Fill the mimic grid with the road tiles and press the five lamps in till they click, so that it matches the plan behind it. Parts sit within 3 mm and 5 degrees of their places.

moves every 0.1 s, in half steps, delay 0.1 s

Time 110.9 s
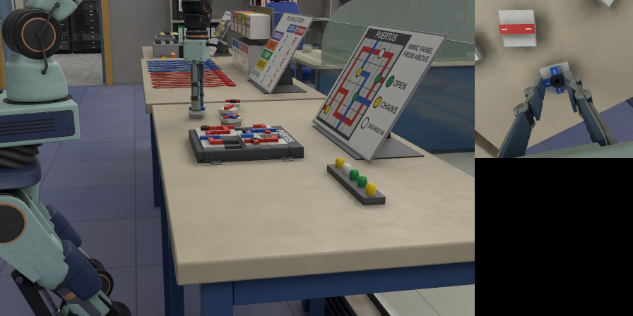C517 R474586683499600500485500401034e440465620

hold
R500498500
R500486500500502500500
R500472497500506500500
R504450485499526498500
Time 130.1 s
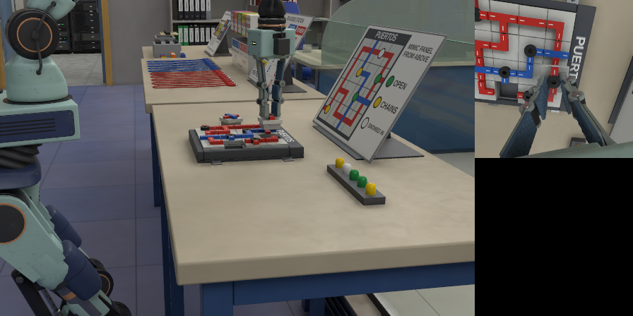C517 R522574591500600500585500552020e445462603

hold
hold
hold
R500508500500504500500
R499516498500508500500
R500522497
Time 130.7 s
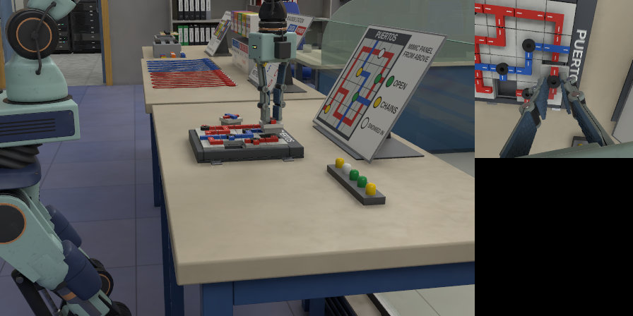C517 R522576589501600500586500551020e446463602

R502522499500504500500
R500522500
R498522501
R500518500
R502516499
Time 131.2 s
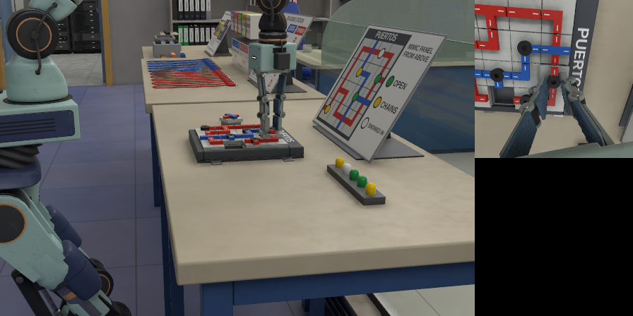C517 R522582589500600500588500548020e448465603

R502510499
R500506497
R500504497
hold
hold
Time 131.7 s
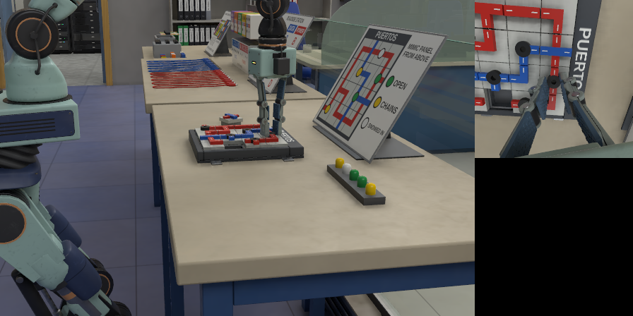C517 R522584589500600500588499548020e449466603

R502504499498500501510
hold
hold
hold
R498492501
R498480501
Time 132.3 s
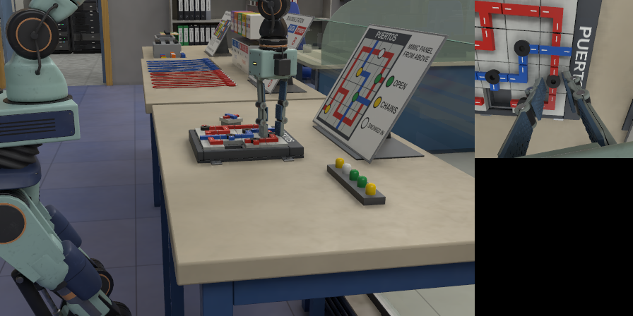C517 R522585589500600500588500548030e450467603

R494472515
R486472541500498500500
R475480569500498500507
R466490591500496500500
R461496605500494500500
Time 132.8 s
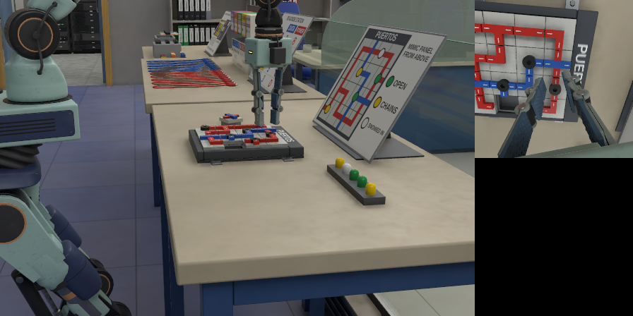C517 R519579597500600500587500548031e444463606

R461500607e467496545
R461500607501496502500e468498547
R459500609501494502500e471500542
R463502603
R465504597500496500500
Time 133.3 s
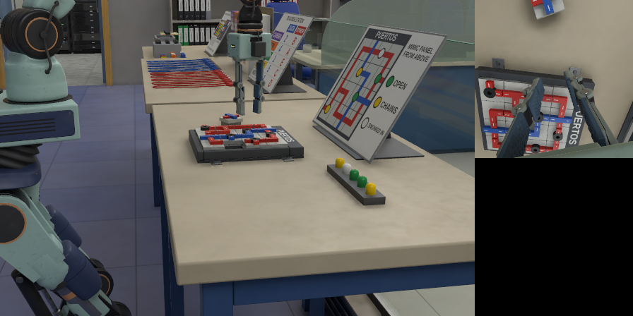C517 R509578627500600500585500553037e435461618

R469508581500496500500
R476512564
R485514544
R492514526
R494510512501498502500
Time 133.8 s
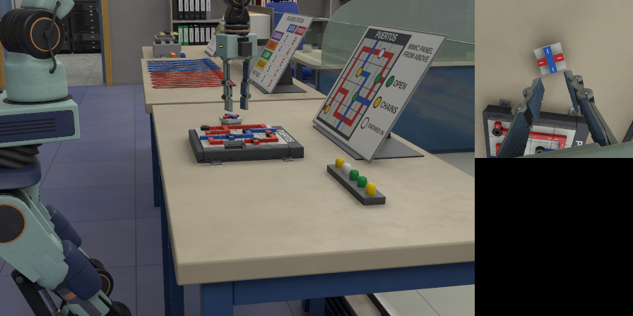C517 R502581647500600500584500554037e431463626

R498504504
hold
hold
hold
R499508498
R499514498499500498500
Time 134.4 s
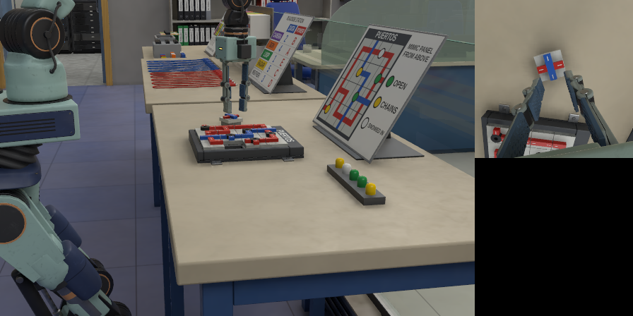C517 R501582649500600500583500555037e431464627

R502518499
R502518499
R500514500
R500508500500500500462
hold
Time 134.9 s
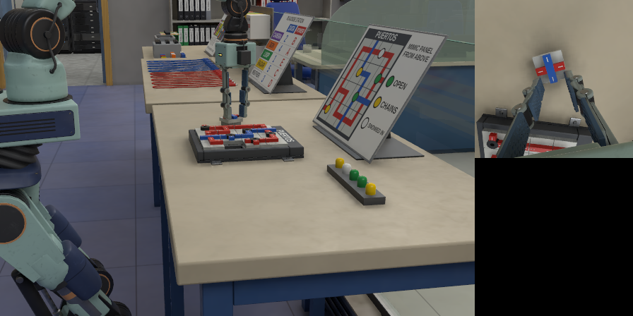C517 R501586649500600500583500555037e433465628

hold
hold
hold
hold
R500498500
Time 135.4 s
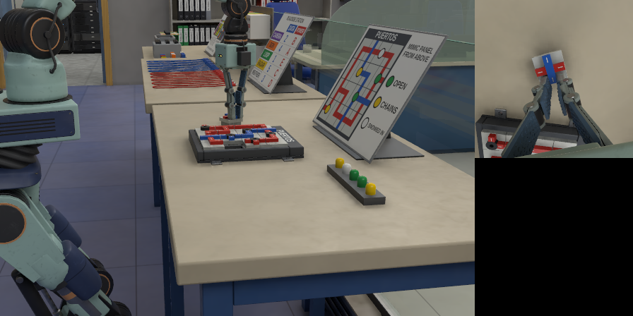C517 R501586649500600500583500555011e433465628

R500486500
R499468496500502500500
R500446480500506500500
R500434457500510500500
R501450422501514502500
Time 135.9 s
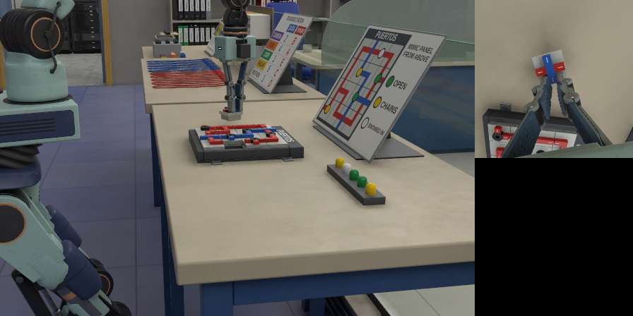C517 R501580647501600500585500553011e430462626

R500476394501516502500
R502492380500518500500
R502498378498518501500
R501500376498518501500
R501500376498518501500
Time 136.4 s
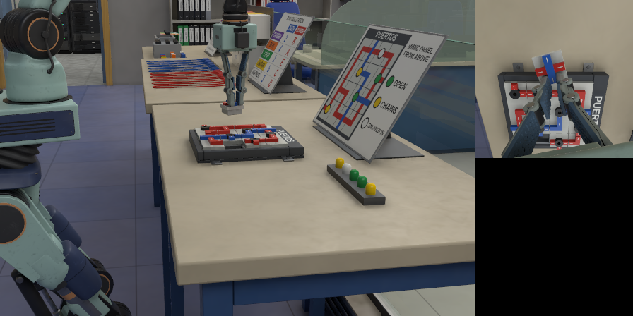C517 R501572619500600501592499540011e428454613

R501500379498518501500
R502500380498518501500
R502500383499516498500
R501502392499516498500
R499506410498514501500
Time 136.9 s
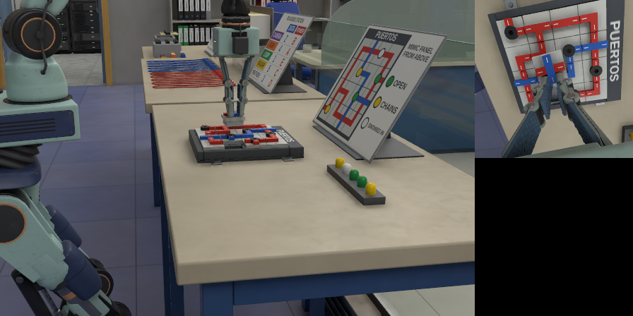C517 R501572585500600501597500524011e431452602

R502510430498508501500
R502514456499504498500
R500514477499502498500
hold
R500502497
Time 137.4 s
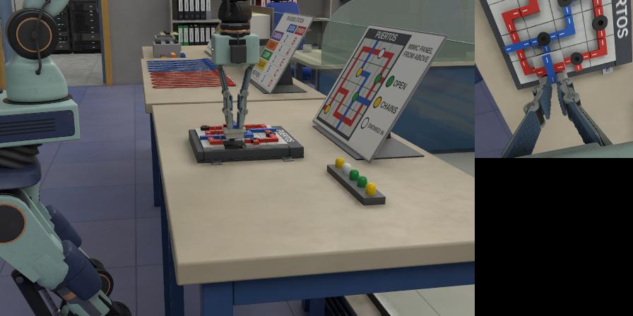C517 R501575569500600500599500517011e435454597

hold
hold
R500508500
R502514499500502500500
R500520497
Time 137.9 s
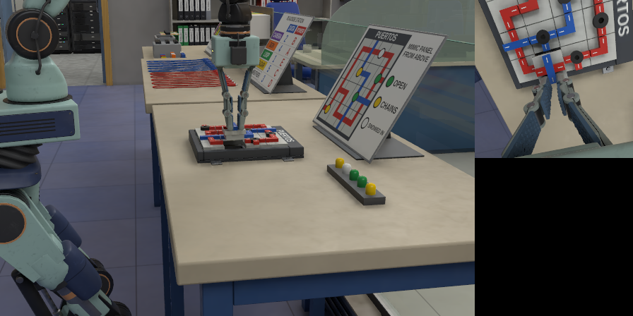C517 R501576568500600500599500517011e436454597

R499522498
R500524500
R500522500
R500518500
R502516499500500500500
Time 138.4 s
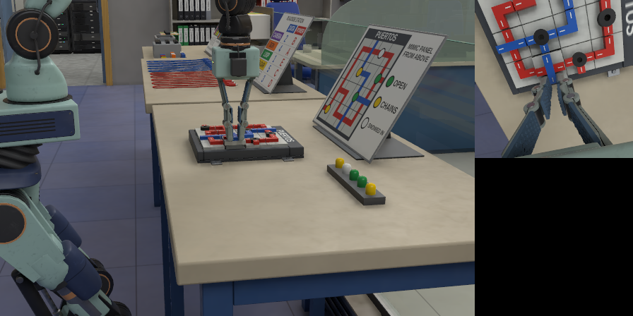C517 R501582568500600500599500516011e439456597

R500512497
hold
R499502498
hold
hold
R499502498500500500510
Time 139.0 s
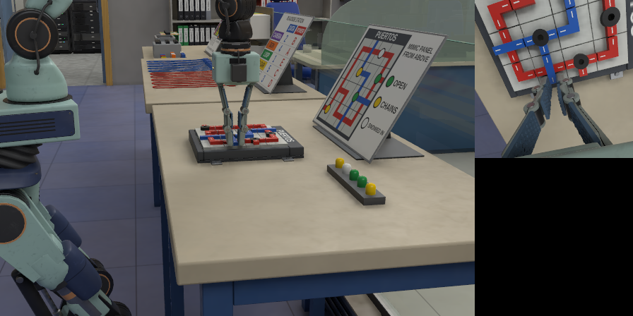C517 R501585568500600500599500516011e441457597

hold
hold
hold
R501492502
R501482502
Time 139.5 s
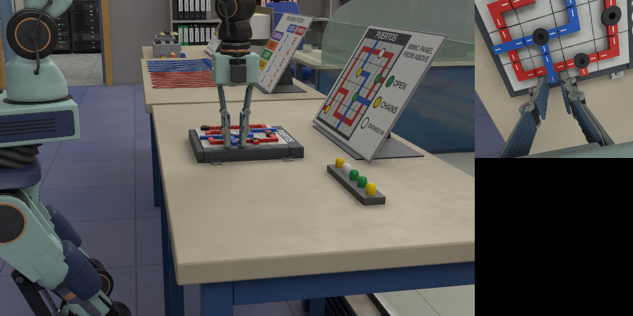C517 R501585568500600501599500516021e441457596

R512474503
R536472508
R565478516498500501511
R588490523
R603498527500500500500
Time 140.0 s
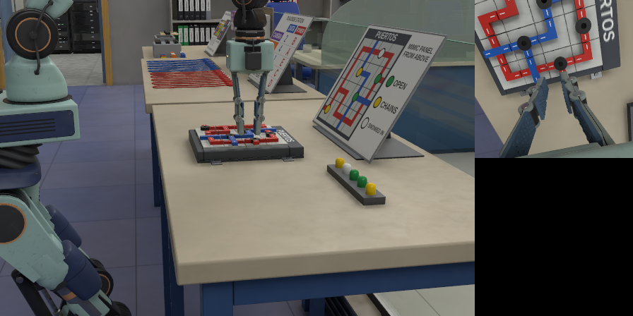C517 R511578570500600500599500516028e442458598

R607500525
R602500525
R594502524
R580504520
R565504516
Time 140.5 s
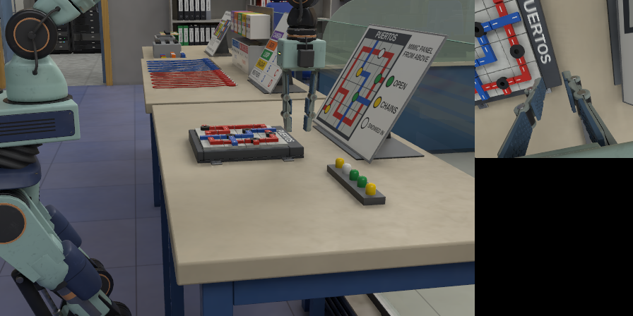C517 R538578577499600500599501516032e459475599

R547506512
R528510507
R512508503
hold
hold
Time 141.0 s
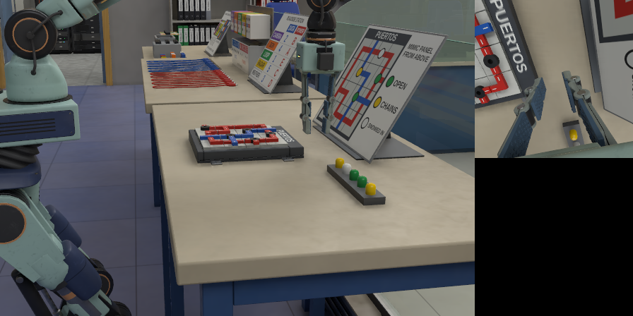C517 R547580579499600500599501516032e465485598

R500500500
hold
B499498500
B498494500
B497488500
B495481500
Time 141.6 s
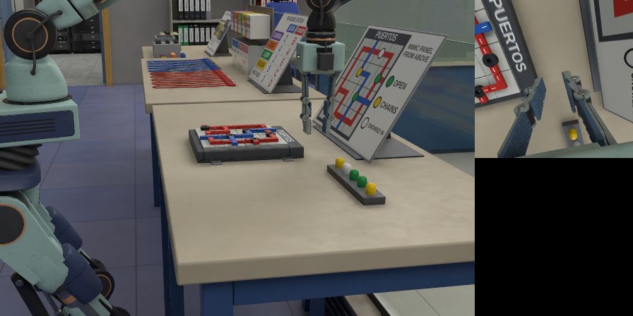C517 R547580578500600500599500516032e465484597

B494476500
B493471500
B492468500
B491466500
B491467500
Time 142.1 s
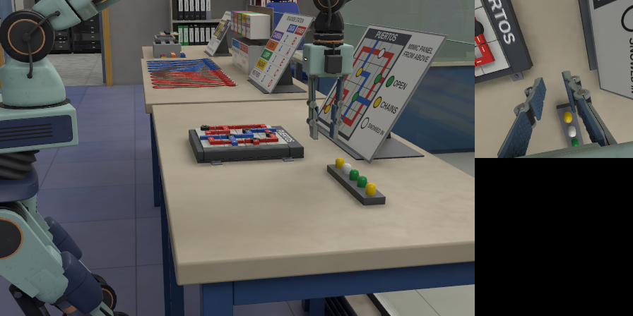C517 R550580564500600500599500516032e468484583

B492467500
B492469500
B493472500
B494476500
B496482500
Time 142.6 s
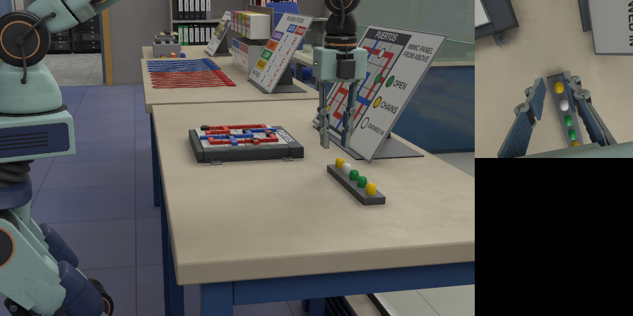C517 R553580546500600500599500516032e471484565

B497488500
B498494500
hold
hold
R501504502
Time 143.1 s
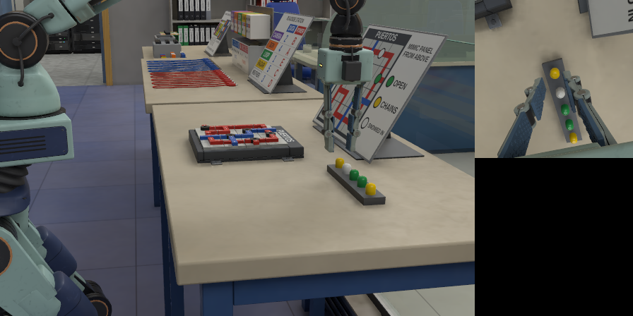C517 R554580540500600500599500516032e472484559

R502508503
R502520503
R502528503
R501530502
R500526500
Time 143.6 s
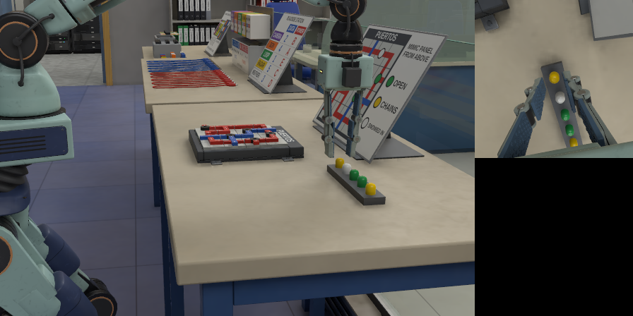C517 R554584541500600500599500516032e473486560

R499520498
R500510500
R500504500
hold
hold
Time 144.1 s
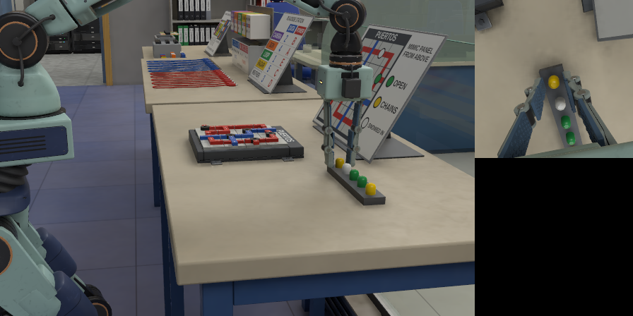C517 R554589541500600500599500516032e474488560

R500500500500500500477
hold
hold
hold
hold
hold
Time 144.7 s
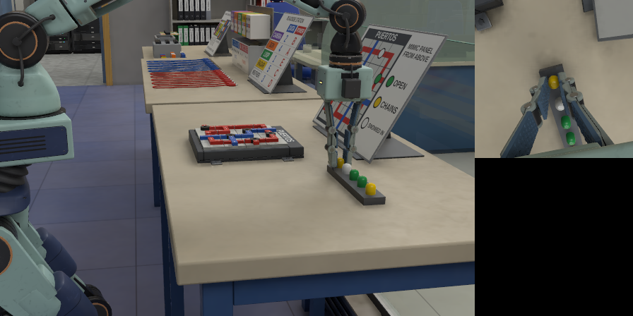C517 R554589541500600500599500516017e474488560

hold
hold
R500486500
R498468501500496500500
R493446508500478500500
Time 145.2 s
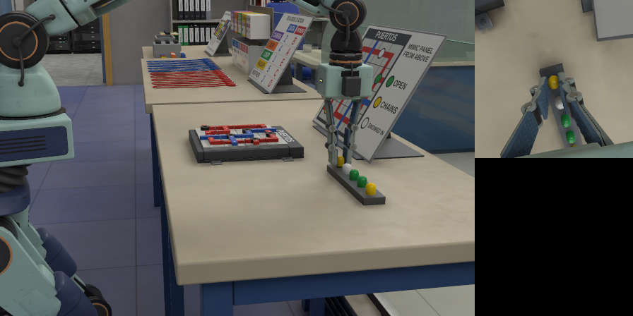C517 R554587541500600500599500517016e474488560

R484436515500456500500
R467444530500440500500
R453462543500432500500
R444480552501430502500
R442492552501428502500
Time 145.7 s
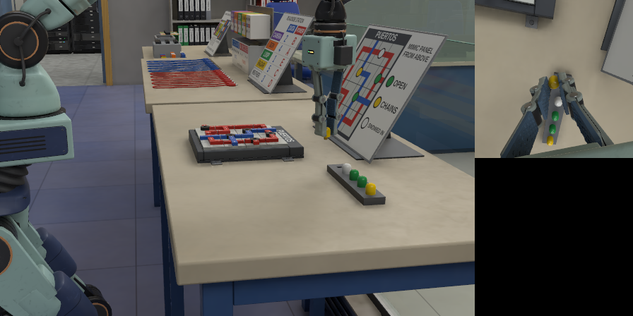C517 R546573549501600500579499561016e465475561

R440498553500428500500
R440500556498428501500
R441500555500428503500
R440500553501428502500
R440498553501430502500
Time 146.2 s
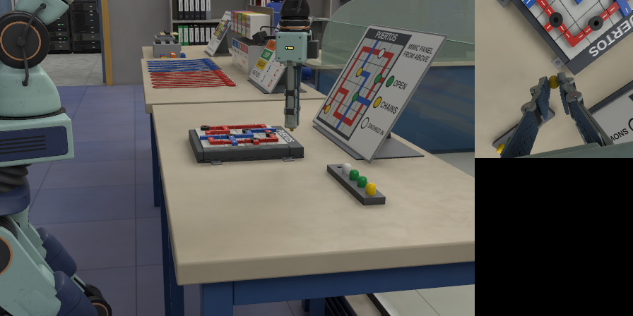C517 R530573564500600500521500598016e453463563

R438498554501428502500
R441500555501428502500
R440500553500430500500
R440500553500430500500
R440500553501428502500
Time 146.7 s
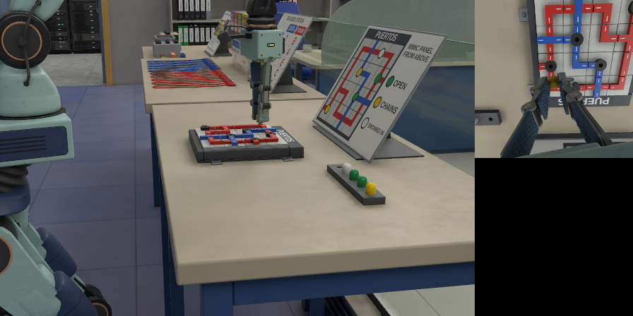C517 R514573579501600500455500589016e443455562

R441500555501428502500
R441500555501428502500
R440500553501428502500
R440500553500428500500
R440502553500430500500
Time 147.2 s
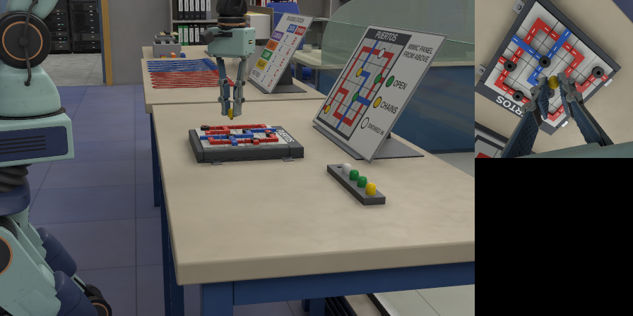C517 R497573594500600500408500540016e435451562

R440506553501430502500
R449514546501442502500
R459520536501456502500
R474520525500472500500
R484516515500488500500
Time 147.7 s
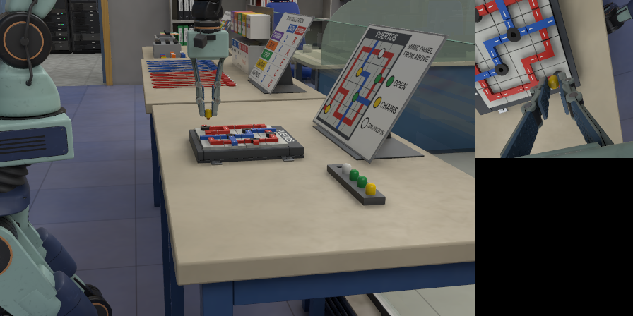C517 R484576607500600500401500487016e432450564

hold
R498502501
hold
R500500500500500500500
hold
R502506499
R502510499
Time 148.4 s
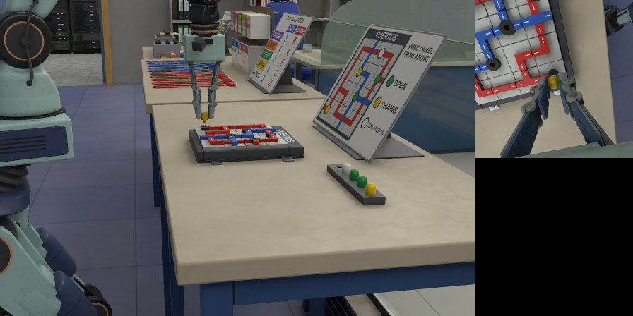C517 R483578608500600500401500484016e432450565

R500512497
R499512498
R500512500
R500512500
hold
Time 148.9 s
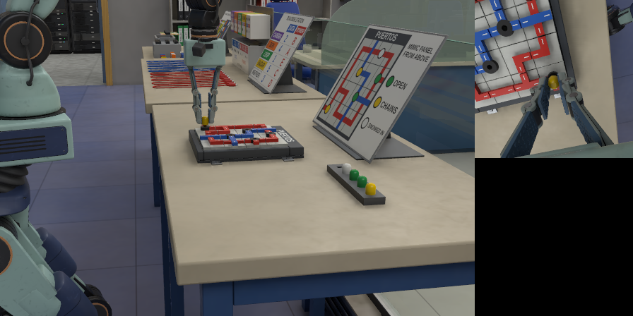C517 R483581608500600500401500484016e434451566

R500502500
hold
hold
R500508500
R500514500
R500518500
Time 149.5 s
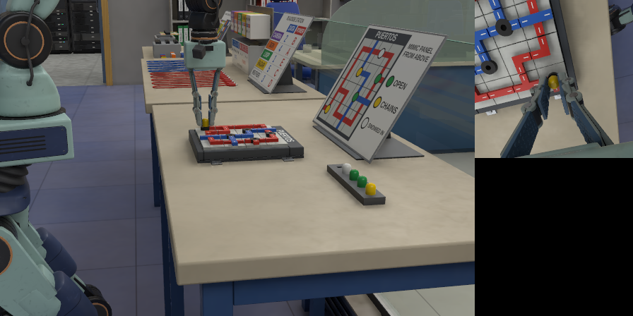C517 R483582608500600500401500484016e435451566

R500520500
hold
R500516500
R500508500
R500500500
R500494500
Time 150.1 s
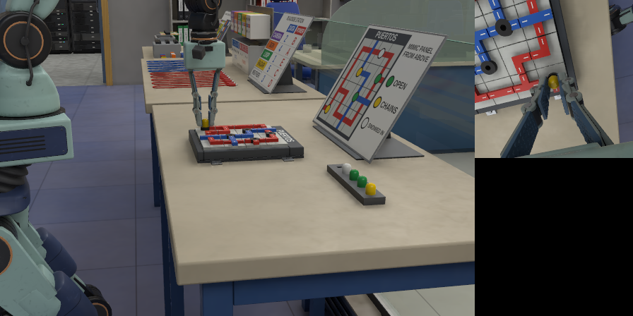C517 R483582608500600500401500484016e435452566

R500492500
hold
hold
hold
R500504500
R500508500
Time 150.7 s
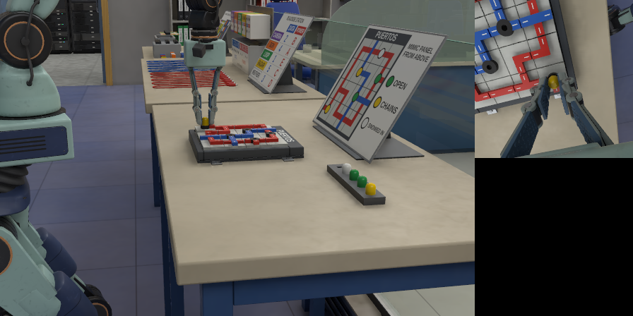C517 R483581608500600500401500484016e434451566

hold
R500502500500500500510
hold
hold
hold
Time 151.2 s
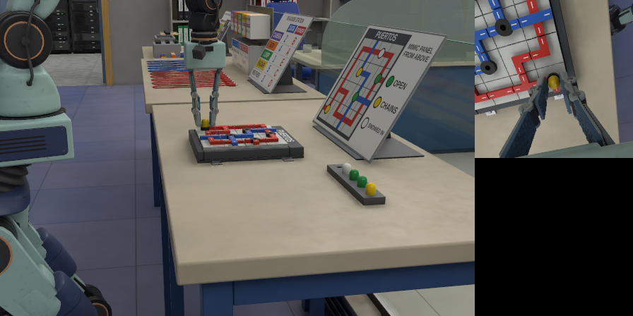C517 R483582608500600500401500484027e435452566

R500496500
R500484500
R502472496
R514464479500502500500
R531464459500504500505
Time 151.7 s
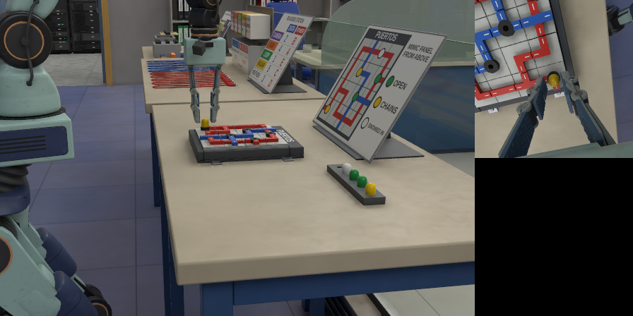C517 R483579608500600500401500484026e433450565

R554478432500508500500
R567492414500512500500
R573500404500514500500
R572500403500514500500
R572500403500514500500e530512480
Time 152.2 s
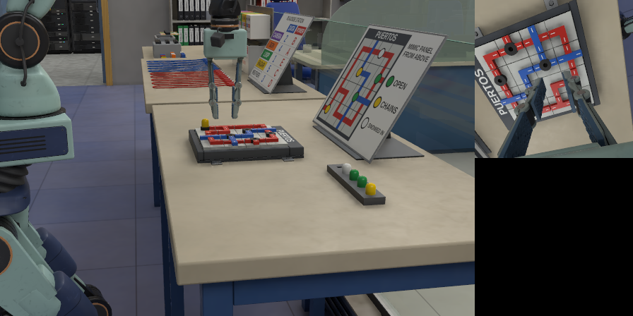C517 R497574588500600500400500492031e435450557

R573500402500514500500
R573500404499514498500
R573502402497514500500
R573502404499514498500
R573500404499514498500
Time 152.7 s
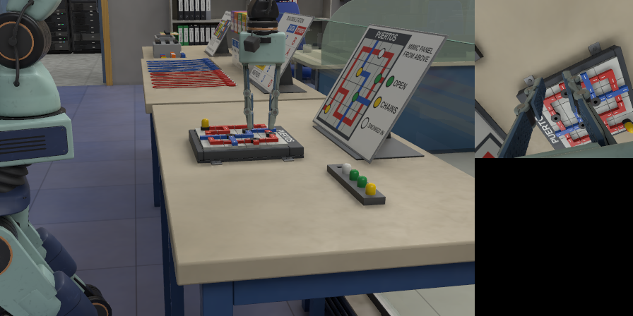C517 R517574560499600500400499506031e445455550

R573500402500514500500
R575502403500514500500
R575502403499514498500
R573500402499514498500
R573500402500516497500
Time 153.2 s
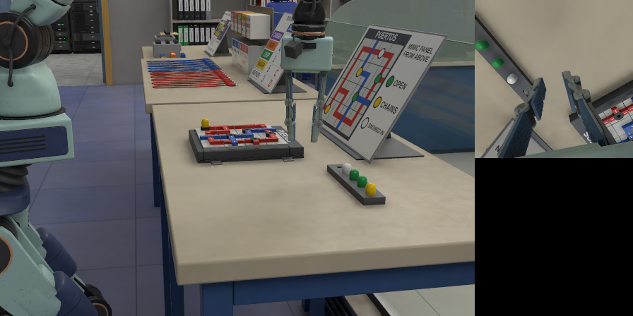C517 R537574533499600500402499519031e459465540

R573504404500514497500
R570512407499514498500
R564522416499512498500
R550532434499510498500
R533538455499508498500
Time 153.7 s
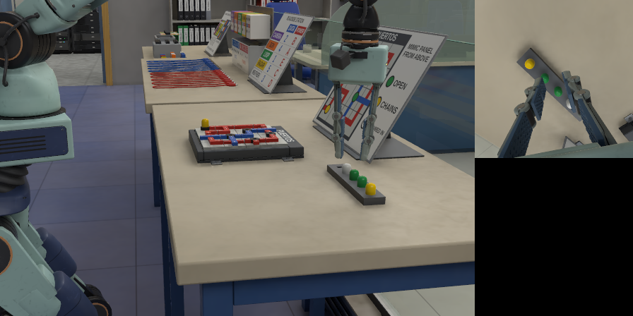C517 R555576507499600500405499532031e473486527

R522532473
R514520485
R508508494
hold
hold
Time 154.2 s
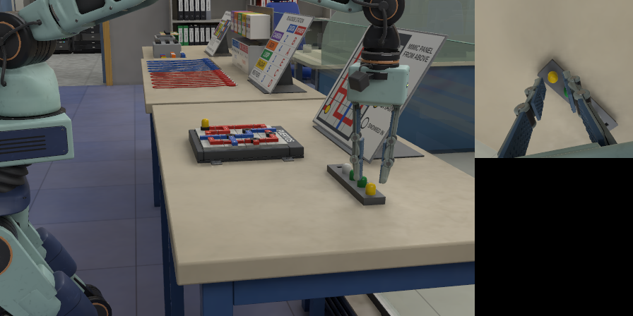C517 R561583500499600500406499535031e478499523

hold
hold
R500508500
R499514498
R499520498
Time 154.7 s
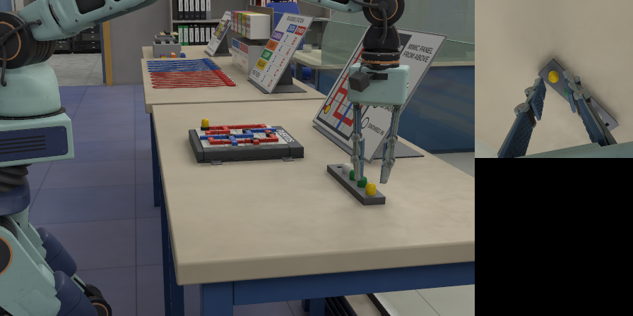C517 R561584500500600500406500535031e478499523

R500522500500500497500
R500518500
R502508499
hold
hold
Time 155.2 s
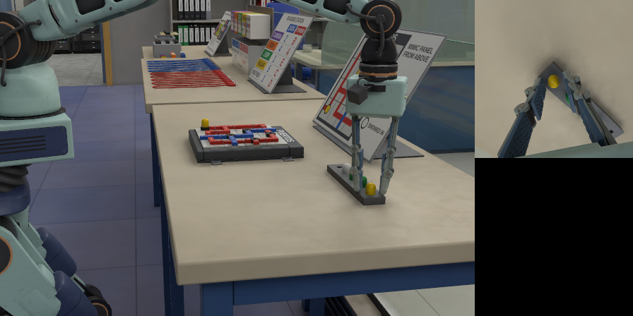C517 R561588499501600500406501535031e478499523

R498500501500500500477
hold
R500500500
hold
hold
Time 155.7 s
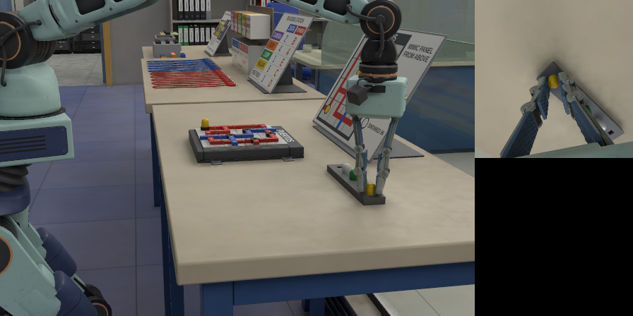C517 R561588499501600500406501535017e478499523

hold
hold
hold
R500486500
R500468503
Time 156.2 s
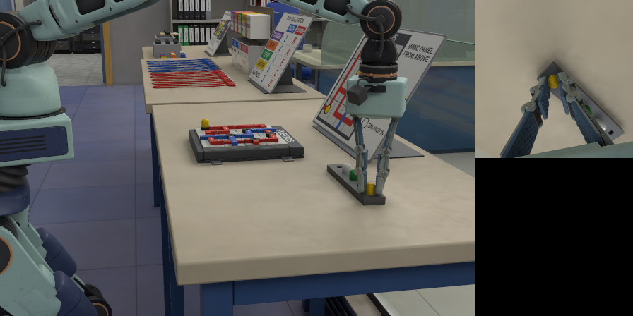C517 R561588499500600500406500535016e478499523

R494442512500496500500
R485430526498492501500
R470442556498490501500
R454466582501486502500
R447484598501484502500
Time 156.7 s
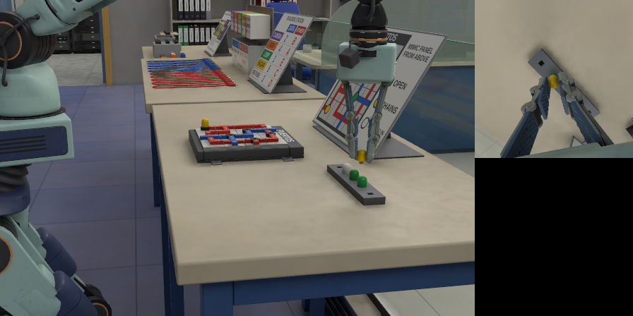C517 R556574509501600500404501529016e473487527

R443494604501486502500
R441500608500486503500
R441500605498484501500
R443500601500484500500
R442500602501484502500
